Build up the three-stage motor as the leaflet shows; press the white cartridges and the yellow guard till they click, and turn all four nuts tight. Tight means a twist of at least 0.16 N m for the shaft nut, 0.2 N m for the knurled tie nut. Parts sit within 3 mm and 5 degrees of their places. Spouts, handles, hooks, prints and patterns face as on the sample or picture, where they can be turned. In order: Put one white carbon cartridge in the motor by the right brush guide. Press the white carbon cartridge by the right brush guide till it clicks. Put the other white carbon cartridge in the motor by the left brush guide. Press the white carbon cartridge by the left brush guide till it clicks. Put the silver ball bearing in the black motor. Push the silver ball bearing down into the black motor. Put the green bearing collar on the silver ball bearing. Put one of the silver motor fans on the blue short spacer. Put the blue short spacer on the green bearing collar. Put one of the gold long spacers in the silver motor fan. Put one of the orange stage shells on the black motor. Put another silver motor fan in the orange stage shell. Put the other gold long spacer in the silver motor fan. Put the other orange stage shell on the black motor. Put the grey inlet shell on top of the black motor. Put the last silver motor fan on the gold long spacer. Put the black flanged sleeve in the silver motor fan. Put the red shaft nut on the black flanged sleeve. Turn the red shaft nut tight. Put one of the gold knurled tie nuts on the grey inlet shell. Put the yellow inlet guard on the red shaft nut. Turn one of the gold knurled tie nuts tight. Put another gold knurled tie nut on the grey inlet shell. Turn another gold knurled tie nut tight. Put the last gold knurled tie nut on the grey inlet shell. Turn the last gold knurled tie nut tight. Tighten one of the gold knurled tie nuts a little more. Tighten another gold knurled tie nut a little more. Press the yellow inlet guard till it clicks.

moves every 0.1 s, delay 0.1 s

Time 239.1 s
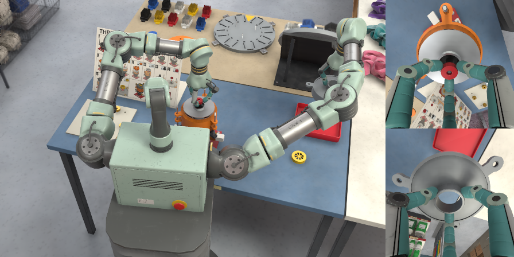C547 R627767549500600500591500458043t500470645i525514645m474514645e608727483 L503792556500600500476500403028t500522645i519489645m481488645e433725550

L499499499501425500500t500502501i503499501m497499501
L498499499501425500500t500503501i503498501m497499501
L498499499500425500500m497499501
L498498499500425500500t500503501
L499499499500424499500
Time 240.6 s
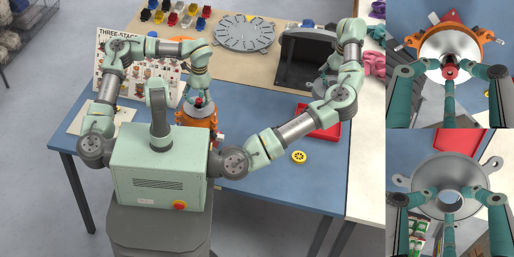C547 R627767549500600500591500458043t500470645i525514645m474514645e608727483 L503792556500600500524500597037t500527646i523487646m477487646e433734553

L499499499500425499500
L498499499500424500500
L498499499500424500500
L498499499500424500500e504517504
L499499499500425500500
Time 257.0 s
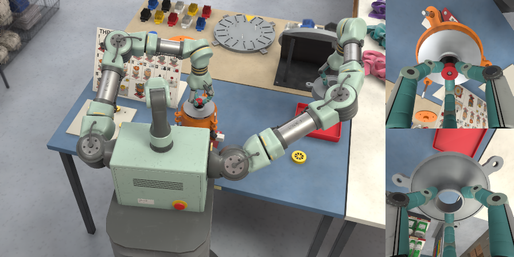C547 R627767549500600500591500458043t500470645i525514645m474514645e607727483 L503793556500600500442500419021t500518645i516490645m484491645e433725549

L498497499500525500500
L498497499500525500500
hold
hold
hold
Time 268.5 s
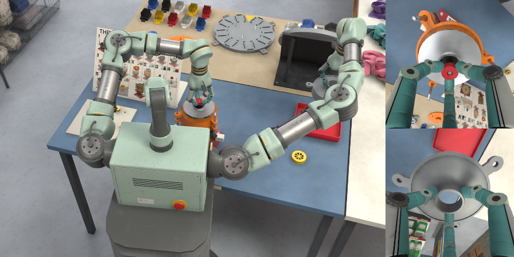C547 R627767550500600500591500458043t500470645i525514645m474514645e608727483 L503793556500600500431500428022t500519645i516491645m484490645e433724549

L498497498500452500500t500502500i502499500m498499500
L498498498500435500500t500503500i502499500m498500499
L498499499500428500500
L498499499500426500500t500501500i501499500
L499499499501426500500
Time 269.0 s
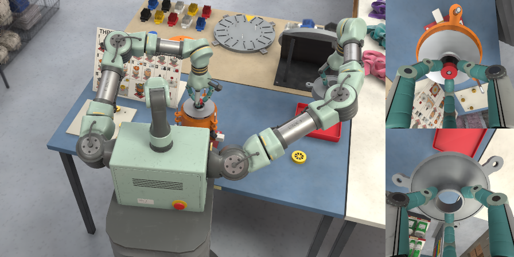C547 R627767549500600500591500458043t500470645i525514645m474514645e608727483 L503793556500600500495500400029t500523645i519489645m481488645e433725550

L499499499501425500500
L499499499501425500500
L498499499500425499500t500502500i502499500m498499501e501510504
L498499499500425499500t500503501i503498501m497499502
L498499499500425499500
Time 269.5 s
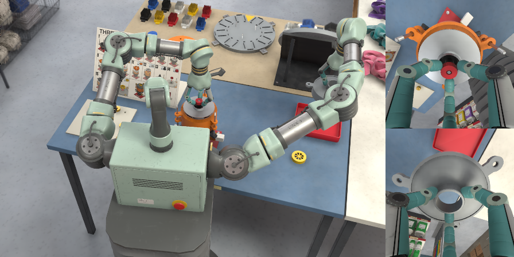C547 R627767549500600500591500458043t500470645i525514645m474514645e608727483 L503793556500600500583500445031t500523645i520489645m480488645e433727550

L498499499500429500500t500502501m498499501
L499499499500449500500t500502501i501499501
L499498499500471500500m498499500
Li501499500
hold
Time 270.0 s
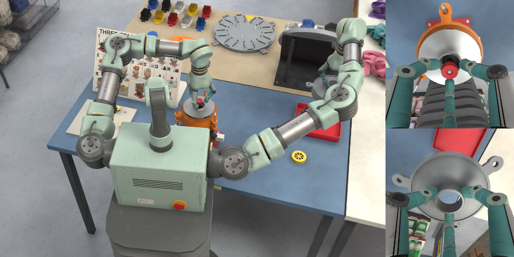C547 R627767549500600500591500458043t500470645i525514645m474514645e607727483 L503793556500600500598500517037t500527647i523487647m477487646e433729551

hold
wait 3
L498500499
hold
hold
hold
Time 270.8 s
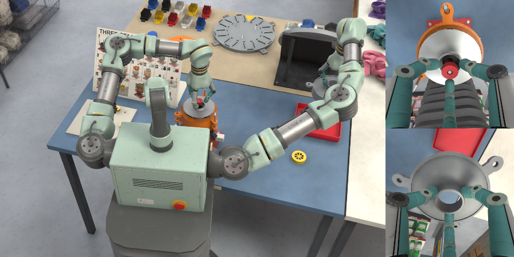C547 R627767549500600500591500458043t500470645i525514645m474514645e607727483 L503793556500600500598500518038t500527647i523486646m476486646e433729551

hold
L499499499500501500500t500492500i493504500m507504500
L499499499500502500500t500496499i497502499m503502499
L499499499500503500500t500488495i485509493m515509493
L499498499500504500500t500495500i496502500m504502500
L499498499500506500500t500501501i502499501m498499501
L499498499501509500500t500491496i489507495m511506495
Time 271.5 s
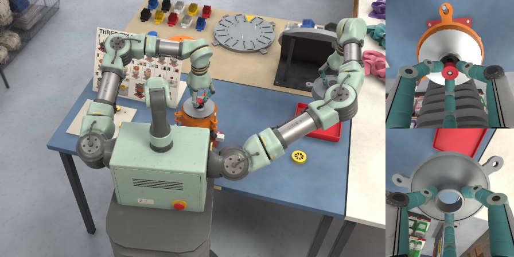C547 R627767549500600500591500458043t500470645i525514645m474514645e607727483 L503793556500600500599500516024t500520645i517490645m483490645e433730551

L498499498500512500500t500480488i475515483m525514483
L498499498500514500500t500474484i469519476m532518476
L498498498500516500500
L498498499500516500500
L499498499500513500500i472520477m529516478
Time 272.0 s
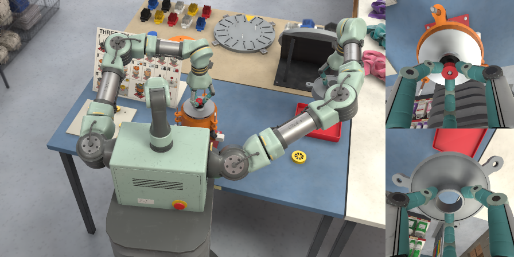C547 R627767550500600500591500458043t500470645i525514645m474514645e607727483 L503793556500600500600500500021t500519645i515489644m484491644e433729551

hold
hold
Lt500476486i473522478m531514478
hold
hold
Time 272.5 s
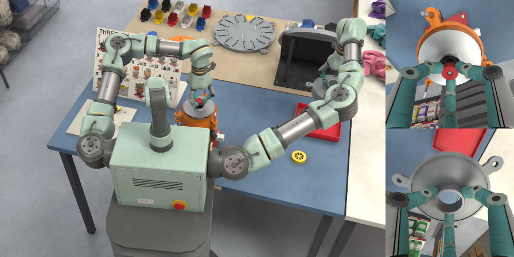C547 R627767549500600500591500458043t500470645i525514645m474514645e608727483 L503793556500600500599500489021t500518645i515489644m483492644e433729551

hold
L498498499500515499500
L498498499500528499500
L498498499500529500500
hold
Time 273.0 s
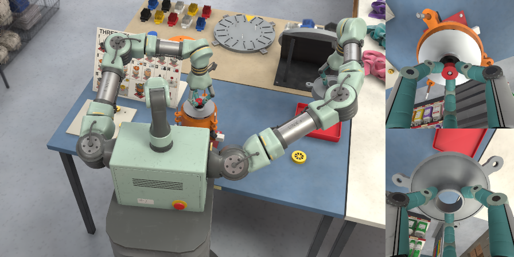C547 R627767549500600500591500458043t500470645i525514645m474514645e607727483 L503793556500600500597500477021t500518645i515490644m483492644e433729551

Li474521478m532511478
hold
Li475523478m533510478
hold
L498498498500509499500
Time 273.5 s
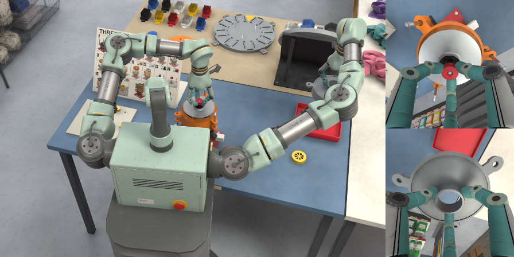C547 R627767549500600500591500458043t500470645i525514645m474514645e608727483 L503793556500600500593500462021t500518645i514489644m483494644e433728551

L498498498500524499500
L498498498500530500500
L498498498500524500500i475524478m533509478
hold
hold
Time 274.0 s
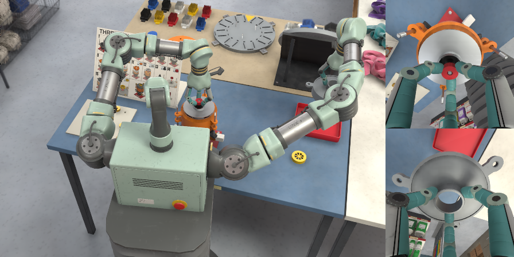C547 R627767550500600500591500458043t500470645i525514645m474514645e607727483 L503793556500600500581500441021t500518645i514489644m483493644e433728551

Li476525477m534508478
hold
L498498499501502500500
L498498499501511500500
L499498499500520500500
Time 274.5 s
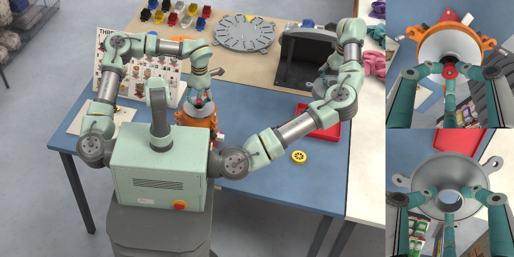C547 R627767549500600500591500458043t500470645i525514645m474514645e607727483 L503793556500600500578500438020t500518645i514489644m484492644e433727551

L499498499500520500500i476526477
hold
hold
hold
L498498498
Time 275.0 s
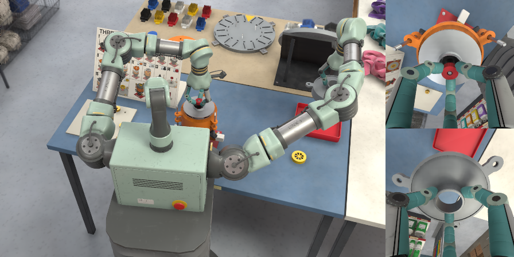C547 R627767549500600500591500458043t500470645i525514645m474514645e607727483 L503793556500600500566500425021t500518645i514489644m483493644e433727550

Lt499476486i477527477m534508478
hold
L498498499500505500500
L498498499500511500500
L498498499500514500500t499476486i477528477m535507478
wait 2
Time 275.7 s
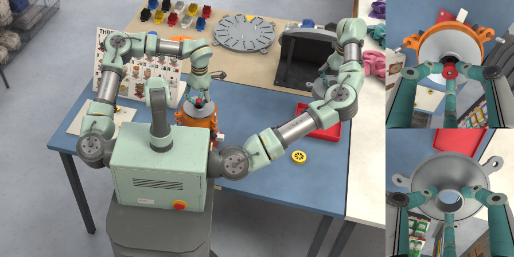C547 R627767549500600500591500458043t500470645i525514645m474514645e607727483 L503793556500600500560500420021t500519645i515489644m483493644e433727550

Lt499476486i476530476m533505479
L501498500500502500500
Lt499476486i476530475m532504480
hold
hold
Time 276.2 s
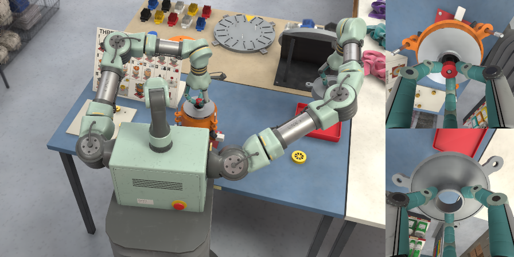C547 R627767549500600500591500458043t500470645i525514645m474514645e607727484 L503793556500600500556500417020t500519645i516489645m485494644e433727550

L500498500501499500500t499481490i478524481m525506485
L500498500501494500500t500493497i492508496m509501496
L500498500501476500500t500501500i501500500m500499500
L500498499500457499500t500502500i502499500m499499500
L500499499500441499500t500503500i503499500m498498500
L499499499500434499500
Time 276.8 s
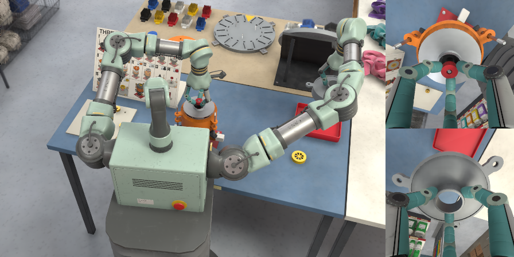C547 R627767549500600500591500458043t500470645i525514645m474514645e607727484 L503793556500600500577500436026t500521645i518488645m483491645e433727550

L499499499500433500500e502509503
L499499499500436500500m500501499
L499499499500453500500
hold
hold
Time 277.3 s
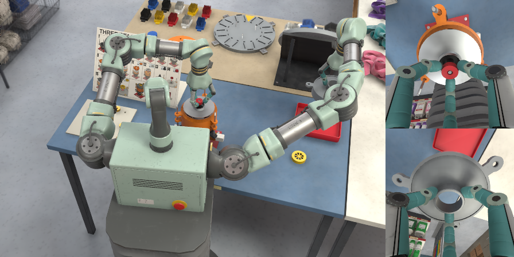C547 R627767549500600500591500458043t500470645i525514645m474514645e607727483 L503793556500600500600500510029t500523645i519487645m481491644e433729551

Lm501501499
hold
hold
Lt500495501i496504501m497496502
L499498499500502500500t500499500i499503500m501498501
L499498499500503500500t500490496i487509493m513506495
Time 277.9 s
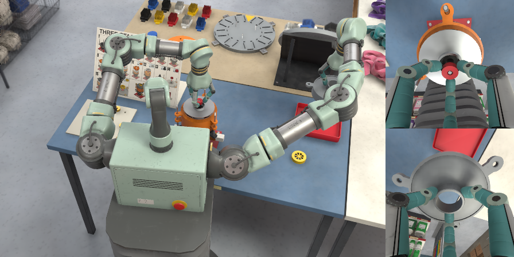C547 R627767549500600500591500458043t500470645i525514645m474514645e607727484 L503793556500600500598500518028t500521646i518488646m480490645e433729551

L498499498500504500500t500483491i478513486m524513487
L498499498500506500500t500486493i482511489m519511490
L498498498500509500500t500484492i480512488m521512488
L499498498500512500500t500481490i478514485m524513485
L499498498500514500500t500478488i475516482m527514482
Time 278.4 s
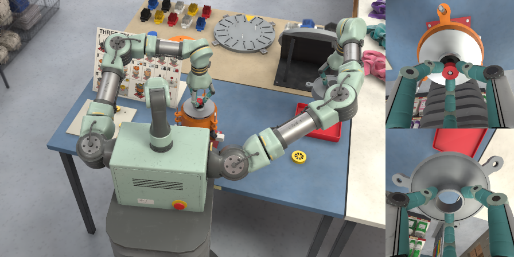C547 R627767550500600500591500458043t500470645i525514645m474514645e607727483 L503793556500600500600500509022t500520645i515490644m483492644e433729551

L499498498500516499500t500476486i473519479m530515479
Rt499537479i464477473 L499498499500517499500
Rt499537479 L499498499500513500500t500479488i476520481m527513482
Rt499537479 Lt500483491i482518486m522509487
Rt499537479m543470462 Lt500480489i479520483m526510484
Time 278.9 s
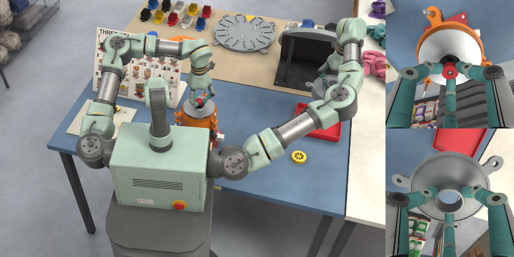C547 R627767549500600500591500458043t500470645i525514645m474514645e607727483 L503793556500600500599500490021t500519644i514488644m483493644e433729551

Rt499537479 Lt500478488i475521480m529511481
Rt499537479 Lt500477487i474522479m531512479
Rt499537479m543470463
Rt499537479 L499498499501509499500
Rt499537479 L499498499500523499500m531511479
Rt499537479m543470462 L499498499500530500500
Rt499537479 L498498499500523500500
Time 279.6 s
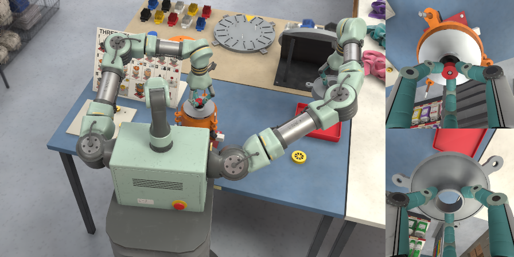C547 R627767549500600500591500458043t500470645i525514645m474514645e607727483 L503793556500600500598500481021t500518644i515489644m483494644e433728551

Rt499537479 Li476524479m533509479
L498498498i478526479m534507478
hold
Li479527479m534505479
L498498498500502500500t500473484i475529474m538507474
L498498498500508500500t500471481i472531470m540509470
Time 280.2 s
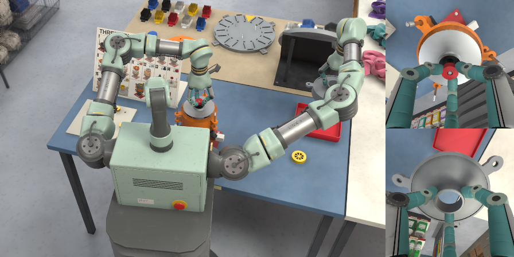C547 R627767549500600500591500458043t500470645i525514645m474514645e607727483 L503793556500600500593500463021t500519644i513488644m482496644e433728551

L498498498500514500500t500470480i472531468m541509469
L498498499500513500500i472532468
L499498500m539507471
Li471534468m538505472
hold
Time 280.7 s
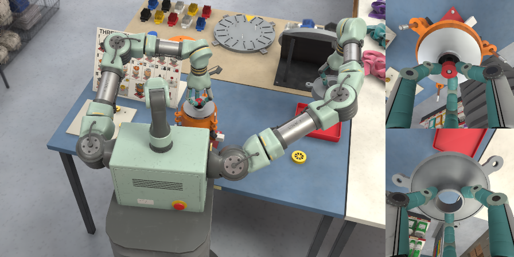C547 R627767549500600500591500458043t500470645i525514645m474514645e607727484 L503793556500600500588500452019t500518644i514487644m485497643e433728551

Li472535467m538504472
hold
L500498501501505500500t499471480i472536467m538503472
L500498501501511500500
L500498501500514500500t499471480i473537467m538502473
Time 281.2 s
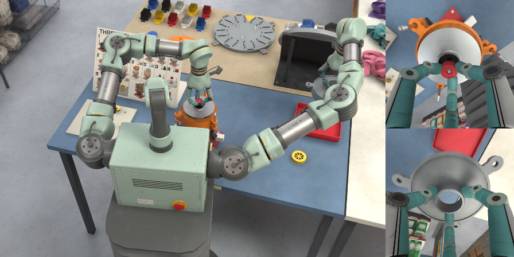C547 R627767549500600500591500458043t500470645i525514645m474514645e607727484 L503793556500600500587500450019t500518644i514487644m485497643e433728551

hold
Lt499471480i474538466m538500473
hold
L500498501501502499500t499471481i475540466m538499474
hold
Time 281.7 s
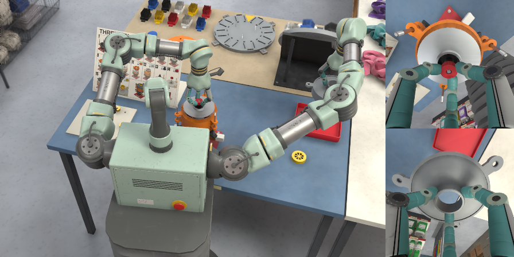C547 R627767549500600500591500458043t500470645i525514645m474514645e607727484 L503793556499600499581500442019t500518644i513486644m485497643e433727550

Lt499471481m539498474
hold
R499496499 Lt499477487i473532471m532499481
R499488499 Lt500492496i490513493m512501495
R498476499 L500496501t500501500i501500500m499500500
R497459499 L500488501t500502500i502500500m499499500
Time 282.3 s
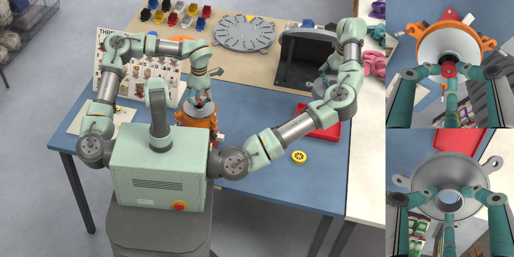C547 R627766549500600500591500458043t500470645i525514645m474514645e606725484 L503793556500600500581500441021t500519644i513485644m484498643e433727550

R494445499 L496478501500499500500t500503500i504500500m499498500
R485437499 L483471506500491500500t500503500i504499500m499497500
R472438499500499500500 L466472511500480500500t500506501i508499501m495492501
R454454500500497500500 L448482517500469500500t500506502i508500502m494492502
R440473501500494499500 L438494521500461500500t500505502i507501502m494492503
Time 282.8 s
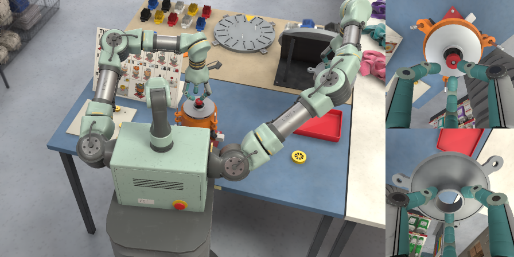C547 R624747550500600500591500458043t500470645i525514645m474514645e598714488 L500786558500600500585500447029t500523644i518484645m481494644e429723549

R433495502500493499500 L433505523500456500500t500503501m496495502
R432510502500492500500 L434512523500454500500
R433518502500492501500 L436519522500453500500t500501500i501500500
R432520502500492501500 L437523522500453500500t500501500
R432521502500492500500e506517514 L437527522500453500500
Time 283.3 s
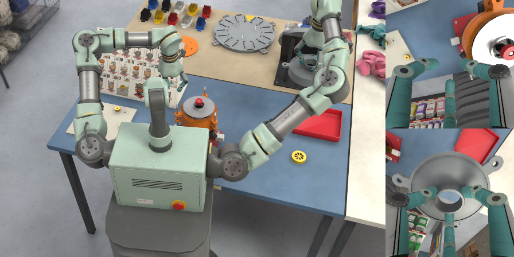C547 R599744551500600500594500467043t500470645i525514645m474514645e598711485 L474787567500600500600500504042t500529646i524485647m475486646e406725549

R431520502500492500500 L437529522500454500500m500499500e450528496
R431521502500491500500 L437530521500454500500i501501500
R431520502500491501500 L438530521500454501500
R432521502500491501500 L438530521500453501500
R432521502500492501500 L439530522500453501500
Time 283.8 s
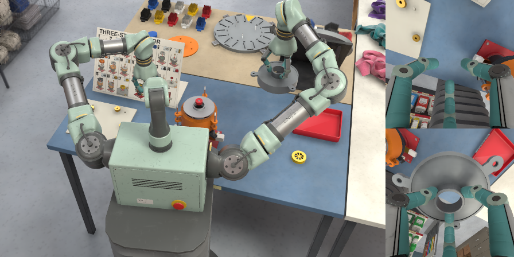C547 R569754552501600500598499480043t500470645i525514645m474514645e598718493 L447800577500600500573500569043t500529646i525486647m475485647e381737546

R432521503500492501500 L439530521500453500500
R432521503500492501500 L439530521501454500500
R432521503500492501500 L438530521501454500500
R432521502500492501500 L438530521501454500500
R432521502500492500500 L439530521500453500500
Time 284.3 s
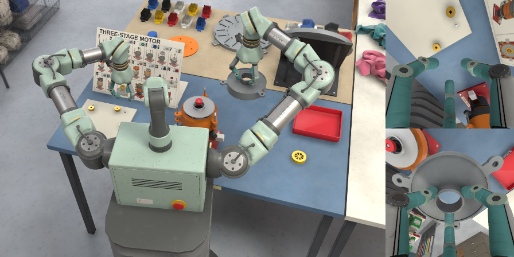C547 R544762553501600500599499490043t500470645i525514645m474514645e592720505 L424812585500600500522500598043t500529646i525486647m475485647e369746541

R433521502500491500500 L439529521500454500500
R433521502500491500500 L440530521500454501500
R434522502500492501500 L440529521500454501500
R440527502500493501500 L441529521500453501500
R449533501500494501500 L443527520501453500500
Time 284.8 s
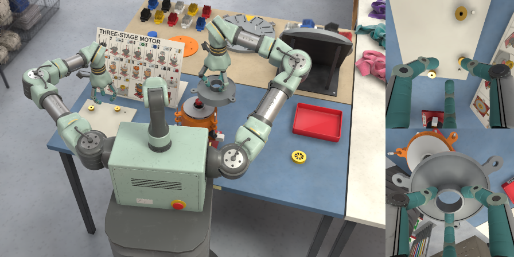C547 R517771555501600500600499502043t500470645i525514645m474514645e578723521 L400825594500600499458501591043t500529646i525486647m475485647e360755536

R466534501 L453523516501454500500
R482531499 L465517512501456501500
R495520499 L481509506500468501500
L492503502
hold
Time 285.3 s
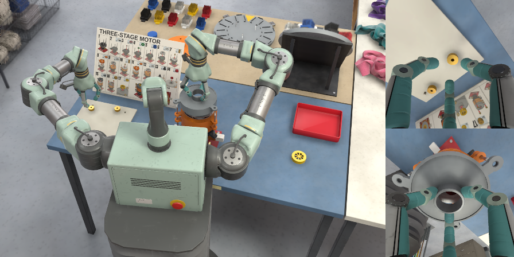C547 R503784555501600500600499507043t500470645i525514645m474514645e568730531 L381834600500600500413500549043t500529646i526486647m475485647e358762534

hold
hold
hold
hold
R502498499 L502498499
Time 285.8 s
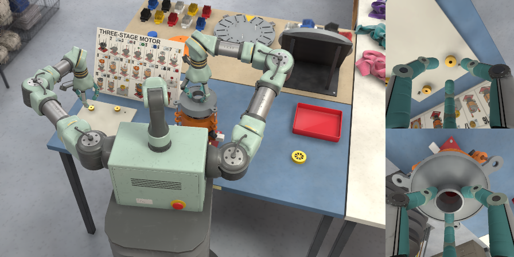C547 R503785555500600500600500507043t500470645i525514645m474514645e569731531 L380834601500600500410500544043t500529646i526486647m475485647e359762534

R504499499 L504497498
hold
hold
hold
hold
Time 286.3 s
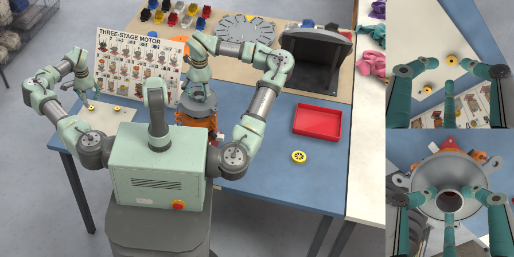C547 R503785555500600500600500507043t500470645i525514645m474514645e569731531 L381834600500600500410500545043t500529646i526486647m475485647e359762534

R501503500 L502507502
R501507501 L502517504
R501510501 L503527504
R501510501 L502531503
L502527500
L501520499501500500500
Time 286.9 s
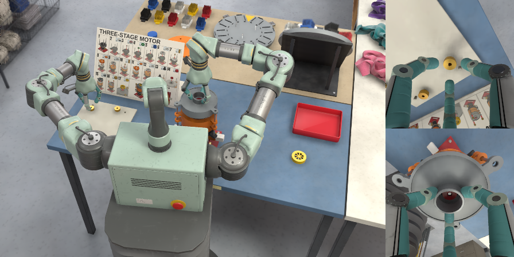C547 R503788556500600500600500507043t500470645i525514645m474514645e569733531 L382841602500600499410500545043t500529646i526486647m475485647e361766536

L501511498
hold
R501499498
hold
hold
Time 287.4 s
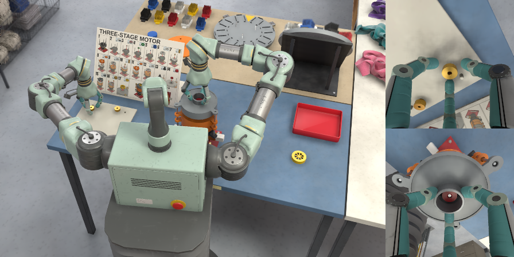C547 R503789556500600500600500507043t500470645i525514645m474514645e569733531 L382847602500600500410500545043t500529646i526486647m475485647e361770536

hold
R501504499
R501509498
R501513498
R501512498
hold
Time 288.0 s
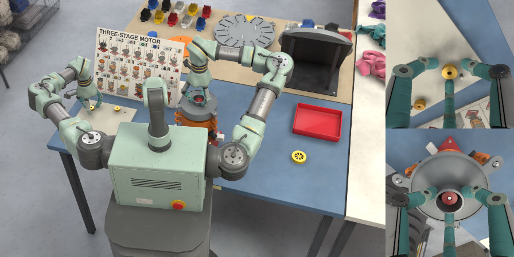C547 R503791556500600500600500507043t500470645i525514645m474514645e570735532 L382847602500600500410500545043t500529646i526486647m475485647e361770536

R501503499
hold
hold
R501500499t499520492i479488490m525482486 L501498499500499500500t500493500i493504500m507504500
R501498499t500500501i499500500m501500500 Lt500499500i498501499m502501499
R501489499t500499500i501501500m499500500 Lt500494498i491505497m509505497
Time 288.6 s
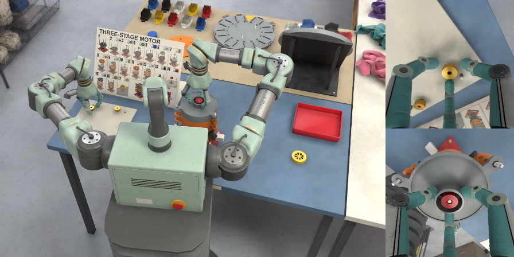C547 R503793556500600500600500507043t500470645i525514645m474514645e570736532 L382847602500600500410500544041t500528646i525486647m476486647e361770536

R504479498t500498500i502501500m498501500 Lt500496500i496502500m504503500
R517471495t500497499i502501500m498501500 Lt500497501i498501501m502502501
R534469490t500492500i508504500m493504500 Lt500498502i499500502m501501502
R552479486t500490501i509506501m492505501 Lt500496501i497501501m502501501
R564493484t500493501 L501496498t500496498i494503498m506503498
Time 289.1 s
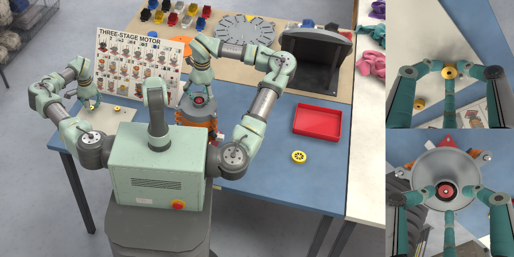C547 R507786556500600500600500507053t500464645i529516646m470517646e573732529 L381847602500600500410500544028t500523647i519489646m481490647e361770536

R569507483 L502488498t500489495i486508493m514508493
R570516483m498502500 L505479497t500499500i499501500m501501500
R567524483i501501500 L516468491t500498500i496502499m504502499
R565529483 L530463483500499500500t500492497i489506495m511505495
R563534483 L543462476500498500500t500486494i482510490m518510490
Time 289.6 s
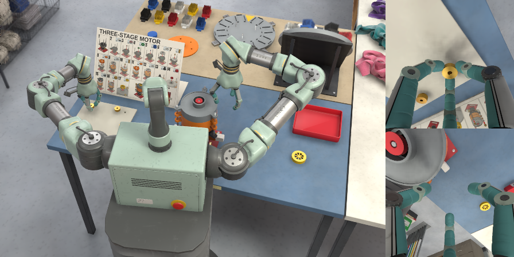C547 R534788550500600500600500507069t500458646i536521647m463521647e594735512 L383842602500600500410500544023t500519647i517491647m483491647e361767536

R562536484 L551464472500497500500t500489495i485508492m515508492
R562538485 L555466470500497500500t500491496i488506494m512506494
R561538485 L555466470500497500500t500493497i490505495m510505495
R561538485 L555467470500497500500t500494497i492505496m508505496e513481510
R560538485 L555467470499497500500i492504496m508504496e516482512
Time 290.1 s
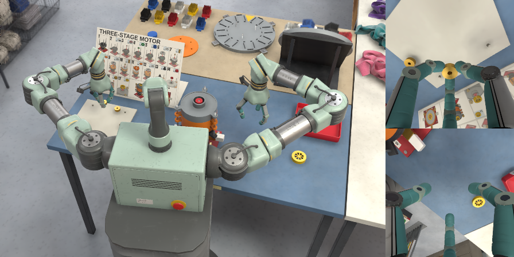C547 R561805543500600500600500507069t500458646i537521647m463522647e611748490 L405827590500600501409500540020t500518646i516491646m484491646e361759536

R561538485 L555468470499497500500t500495498i493504497m507504497
R561537485 L555467470499497500500i492504496m508504496
R561537485 L555467470500497500500t500493497i491505495m509505495
R560538484 L555467470500497499500
R559537485 L555467470500497499500i491505496
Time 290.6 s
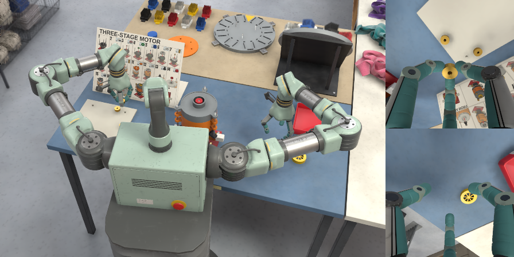C547 R586820538500600500600501507069t500458646i537521647m463522647e617757473 L427814579499600500407499536021t500519646i516491646m484491646e369752542

R557535485 L554468470500497499500t500492497i490506495m511505495
R547529488 L554468469499497500500t500491496i488507494m512506494
R535521490 L554468470500497500500t500490496m513507494
R520512494 L554467470500497500500t500491496m512507494
L553468470500497499500
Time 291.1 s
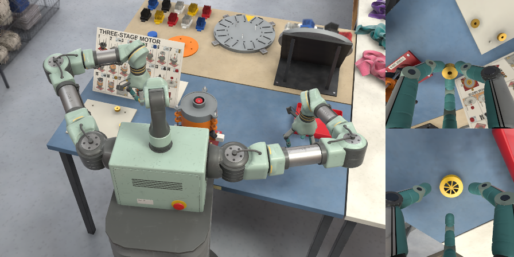C547 R605833534500600499600501507069t500458646i537521647m463522647e619761465 L448803568500600500405500533020t500518646i516491646m484491646e381746548

L553467470500497499500
L553468470499497499500i489506495m511506495
L553468470499497500500
L551470472500497500500
L541478476500497500500t500493497m510506495
